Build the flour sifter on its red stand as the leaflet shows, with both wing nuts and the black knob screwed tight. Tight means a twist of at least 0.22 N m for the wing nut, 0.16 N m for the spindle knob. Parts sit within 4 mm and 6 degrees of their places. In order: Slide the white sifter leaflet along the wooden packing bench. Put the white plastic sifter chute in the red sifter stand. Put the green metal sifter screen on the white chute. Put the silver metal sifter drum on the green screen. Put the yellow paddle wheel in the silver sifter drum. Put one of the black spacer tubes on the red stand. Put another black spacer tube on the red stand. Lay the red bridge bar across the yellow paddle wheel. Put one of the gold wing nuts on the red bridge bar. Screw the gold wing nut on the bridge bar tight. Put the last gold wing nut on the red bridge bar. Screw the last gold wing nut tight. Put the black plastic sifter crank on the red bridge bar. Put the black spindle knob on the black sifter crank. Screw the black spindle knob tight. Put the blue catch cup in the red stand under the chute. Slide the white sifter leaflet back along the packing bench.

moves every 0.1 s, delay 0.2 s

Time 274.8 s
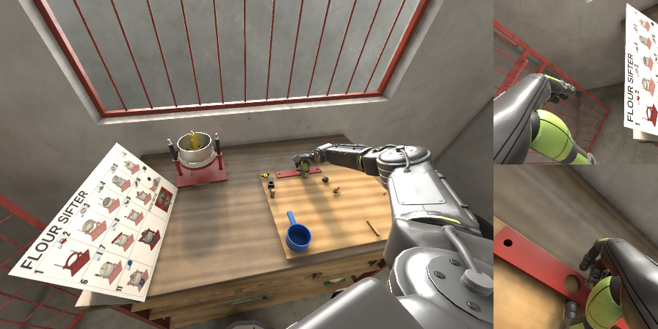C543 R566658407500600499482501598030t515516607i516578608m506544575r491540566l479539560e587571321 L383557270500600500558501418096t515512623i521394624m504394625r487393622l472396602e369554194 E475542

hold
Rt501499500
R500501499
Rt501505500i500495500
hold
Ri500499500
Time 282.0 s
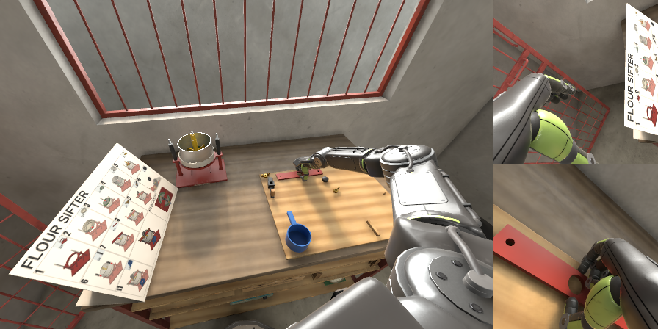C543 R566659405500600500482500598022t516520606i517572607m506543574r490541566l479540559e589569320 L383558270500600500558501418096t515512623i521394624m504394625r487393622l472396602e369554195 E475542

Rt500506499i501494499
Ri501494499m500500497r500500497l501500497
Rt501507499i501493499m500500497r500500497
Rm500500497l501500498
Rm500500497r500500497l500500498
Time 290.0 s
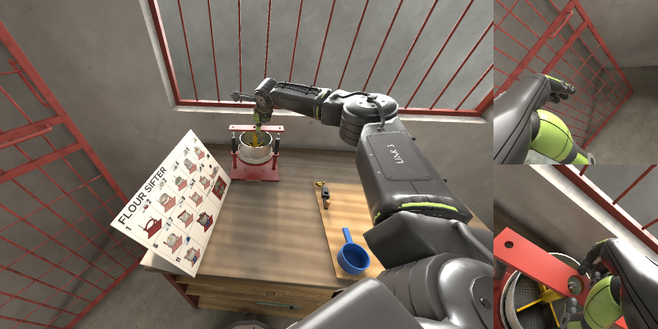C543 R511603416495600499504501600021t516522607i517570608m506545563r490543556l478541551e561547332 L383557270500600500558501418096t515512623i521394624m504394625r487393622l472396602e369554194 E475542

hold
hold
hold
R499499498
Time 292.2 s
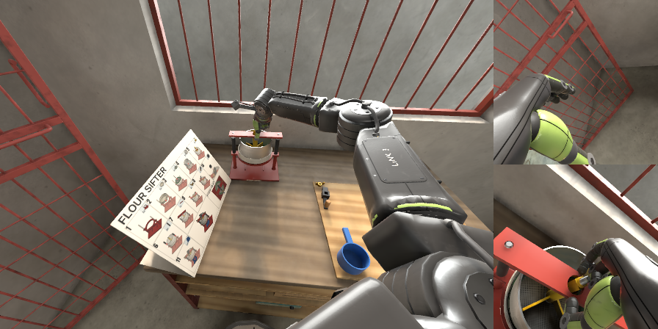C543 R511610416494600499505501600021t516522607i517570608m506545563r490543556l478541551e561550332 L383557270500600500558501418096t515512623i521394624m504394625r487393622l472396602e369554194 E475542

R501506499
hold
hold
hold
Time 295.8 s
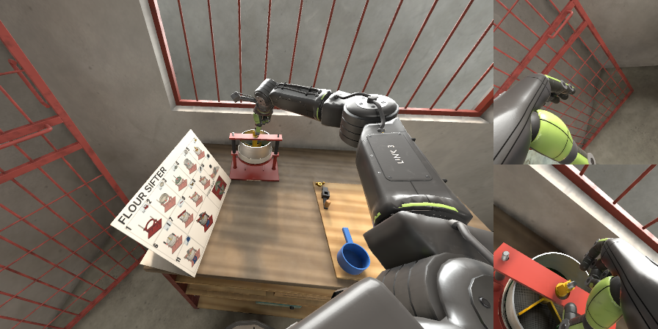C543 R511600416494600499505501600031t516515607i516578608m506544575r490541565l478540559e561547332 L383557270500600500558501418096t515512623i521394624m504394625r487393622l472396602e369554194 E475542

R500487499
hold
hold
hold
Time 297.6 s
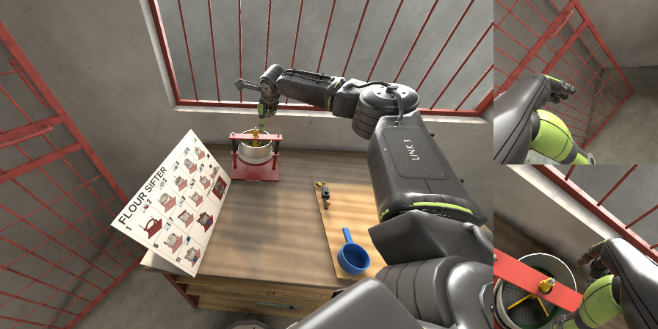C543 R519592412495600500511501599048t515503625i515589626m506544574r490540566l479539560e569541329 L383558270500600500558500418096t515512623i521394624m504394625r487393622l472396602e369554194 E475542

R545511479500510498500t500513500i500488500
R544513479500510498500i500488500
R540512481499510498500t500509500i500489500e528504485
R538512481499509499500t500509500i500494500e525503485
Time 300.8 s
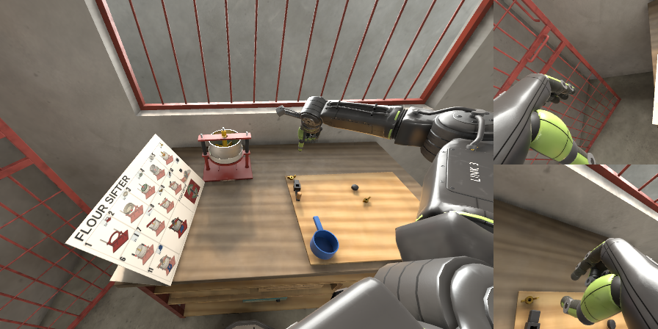C543 R555612396500600500539500592014t515526624i516567625m506544575r490540566l479539560e596548317 L383557270500600500558501418096t515512623i521394624m504394625r487393622l472396602e369554195 E475542

R498550501e488514510
R499549501e486516511
R499547500e485517510
R499537499e488514507
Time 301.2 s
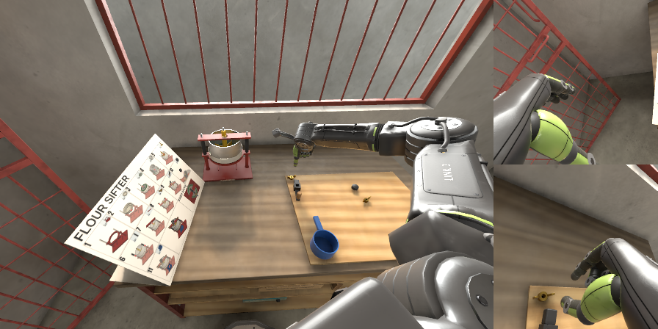C543 R555635397500600500539500592014t515526624i516567625m506544575r490540566l479539560e590555321 L383557270500600501558501418096t515512623i521394624m504394625r487393622l472396602e369554195 E475542

R500523499
R501510499
hold
hold
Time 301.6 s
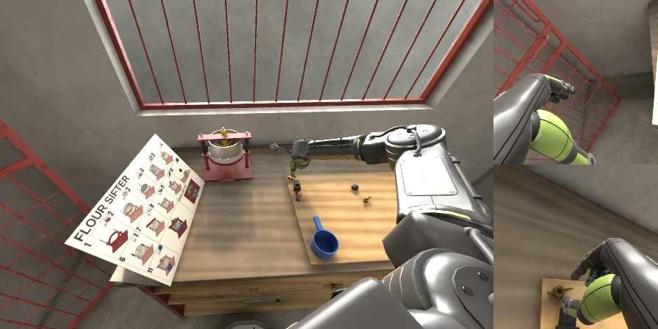C543 R554646397500600500539500592014t515526624i516567625m506544575r490540566l479539560e587558323 L383557270500600500558501418096t515512623i521394624m504394625r487393622l472396602e369554195 E475542

hold
hold
R500501499500497500500
R499504499500494500500
R499509499499493500500
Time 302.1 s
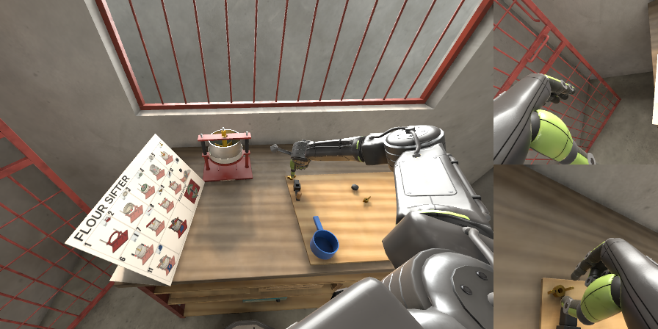C543 R554646397500600500538500593014t515526624i516567625m506544575r490540566l479539560e587559323 L383557270500600500558501418096t515512623i521394624m504394625r487393622l472396602e369554195 E475542

R500511499500493500500
R500511499
R501510499500499501500
R499507500
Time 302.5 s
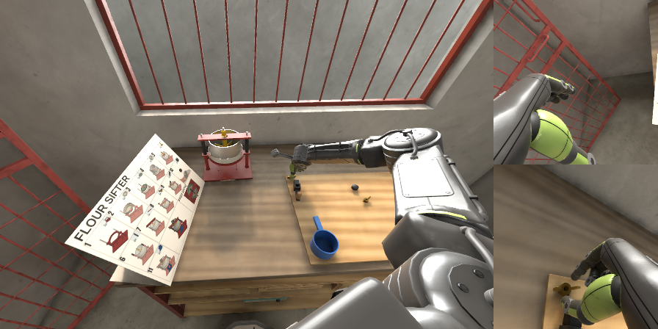C543 R554650397500600500529500596014t515526624i516567625m506544575r490540566l479539560e587560323 L383557270500600500558501418096t515512623i521394624m504394625r487393622l472396602e369554195 E475542

R500504499500500500500
hold
R500500499
Ri499501500
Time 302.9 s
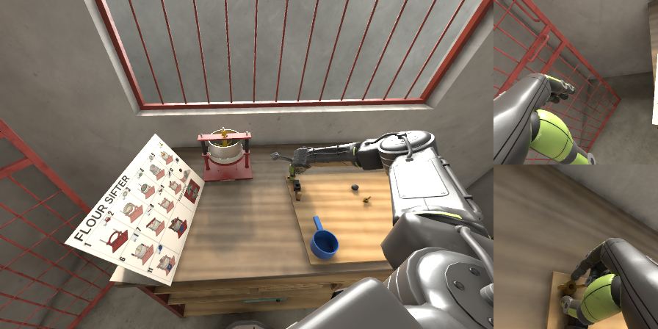C543 R554654397500600500529500596014t515526624i516567625m506544575r490540566l479539560e586562323 L383557270500600500558501418096t515512623i521394624m504394625r487393622l472396602e369554195 E475542

hold
R501500499
hold
R502501499t500504500i500497500
hold
Rt500504500i500497500
Rt499504500i500496500
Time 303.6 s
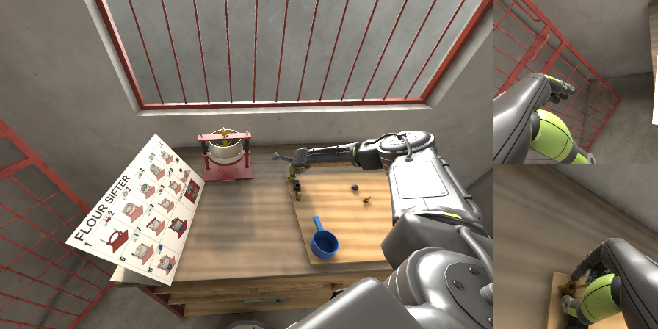C543 R554654398500600500529500596012t515528624i515566625m506544575r490540566l479539560e586562323 L383557270500600500558501418096t515512623i521394624m504394625r487393622l472396602e369554195 E475542

Ri500496500
Rt500504500i501496500
Rt500504500i500495500
Rt500504500i500494500
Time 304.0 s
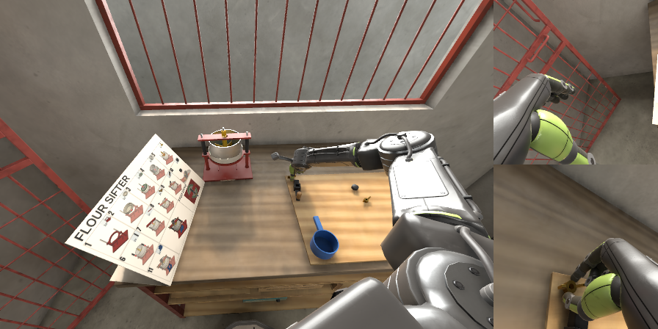C543 R554654398500600500529500596006t515533624i515564626m506544574r490540566l479539560e586562323 L383557270500600500558501418096t515512623i521394624m504394625r487393622l472396602e369554195 E475542

Rt500502499i500496499l500500499
Rt501506498i501492497m500500498r500500498l500501498
Rt501510496i502488495m500500497r500500497l501500497
Rt501511496i502489496l501501497
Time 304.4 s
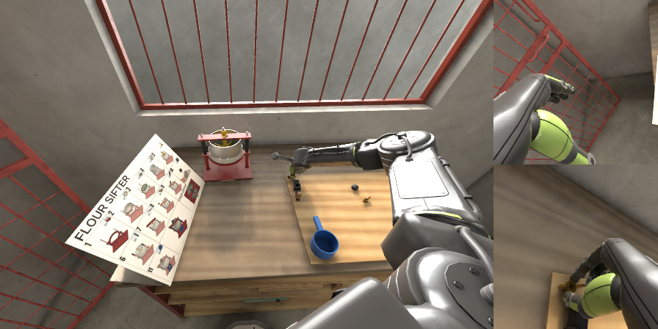C543 R554653398500600500529500596004t515534624i515562626m506544574r490540566l478539559e586562323 L383557270500600500558501418096t515512623i521394624m504394625r487393622l472396602e369554195 E475542

Rt501511497i502489497m500500497r500500497
Rm500500497r500500497l501500498
Rm500500497l500500498
Rm500500497r500500497l500500498
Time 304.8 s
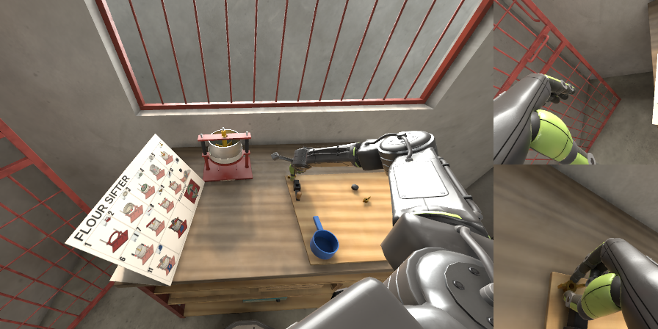C543 R554654398500600500529500596003t515534624i516561625m506544571r490540562l479540556e586562323 L383557270500600500558501418096t515512623i521394624m504394625r487393622l472396602e369554195 E475542

hold
R500499498m500500497r500500497l500501498
R500490498
R500479499m500500497r499501498l500501498
R502466500500502500500e509485496
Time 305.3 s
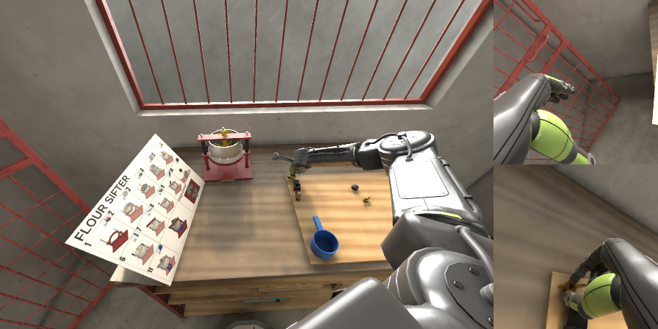C543 R554653397500600500529500596003t515535624i516562625m507544566r491540558l479540553e587562323 L383557270500600500558501418096t515512623i521394624m504394625r487393622l472396602e369554195 E475542

R505459499500506500500m500501497e510481495
R512460498500513500500r500501499l500501499
R518465499500519499500
R522469499500523499500
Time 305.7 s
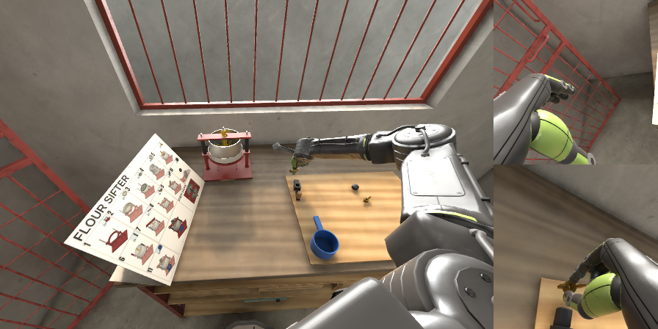C543 R555641397500600500533500594003t515535624i516561626m507545564r490541557l478541552e590556321 L383557270500600500558500418096t515512623i521394624m504394625r487393622l472396602e369553195 E475542

R522471499500525499500r500502499
R523472499500525499500
R523473498500525499500
R524472498500526500500e495489503
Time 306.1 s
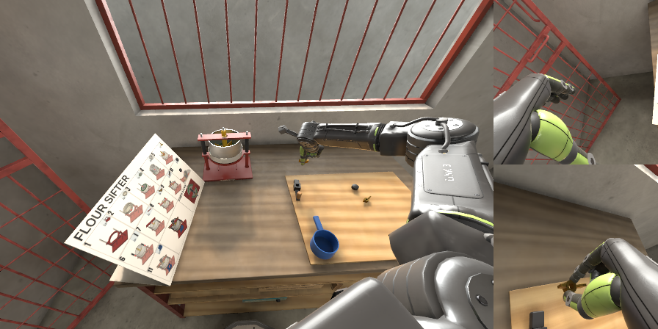C543 R565626397501600500565500576004t515535624i516561626m507545562r490543556l478542551e592552319 L383557270500600500558501418096t515512623i521394624m504394625r487393622l472396602e369554195 E475542

R523473498500526499500e493490504
R523472499500525499500e492492505
R523473499500525499500
R523472499500525499500
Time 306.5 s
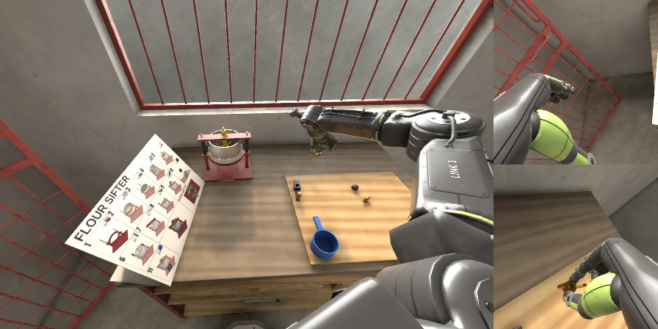C543 R574617396501600500586500550004t515535624i516561626m507545562r490543556l478542551e591549320 L383557270500600500558501418096t515512623i521394624m504394625r487393622l472396602e369554195 E475542

R523473498500525499500
R523472498500525499500
R522474498500524499500
R518478499500520499500
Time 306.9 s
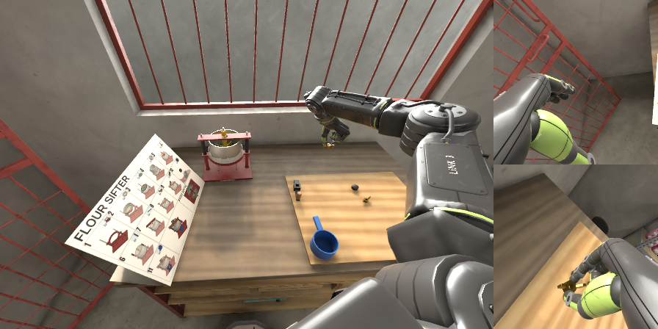C543 R585604395501600500599499510004t515535624i516561626m507545562r490543556l478542551e587546322 L383557270500600500558501418096t515512623i521394624m504394625r487393622l472396602e369554195 E475542

R513484498500514499500
R507491498500507499500
hold
hold
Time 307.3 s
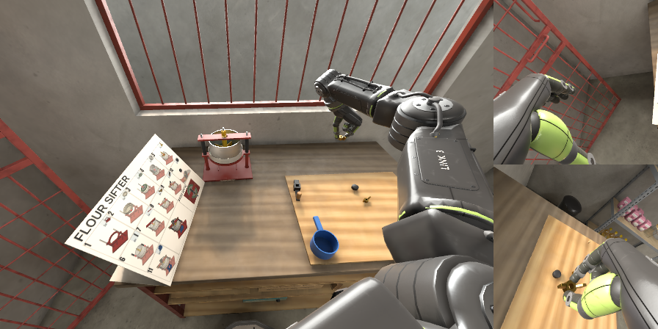C543 R592596395501600499599498486004t515535624i516561626m507545562r490543556l478542551e583544324 L383557270500600500558501418096t515512623i521394624m504394625r487393622l472396602e369554195 E475542

R500499499500500500500
hold
hold
B500500501
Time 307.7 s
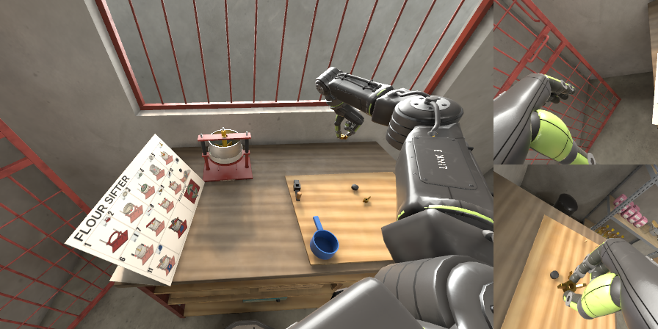C543 R592596395502600499599498484004t515535624i516561626m507545562r490543556l478542551e582544325 L383557270500600500558501418096t515512623i521394624m504394625r487393622l472396602e369554195 E475542

B500499507
B499498520
B498497535
B498496549
B498495559
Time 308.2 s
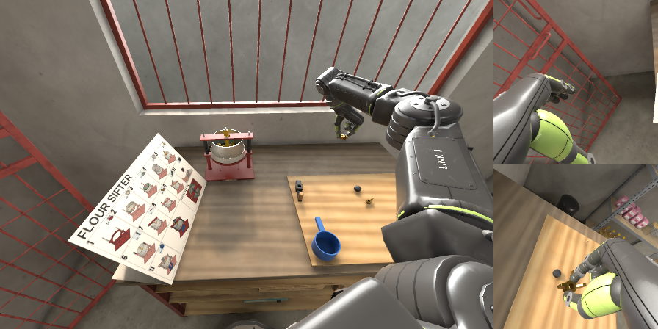C543 R592596395502600499599498484004t515535624i516561626m507545562r490543556l478542551e581544326 L383557270500600500558500418096t515512623i521394624m504394625r487393622l472396602e369554192 E475542

B498494567
B497493571
B497493574
R501499498 B498494572
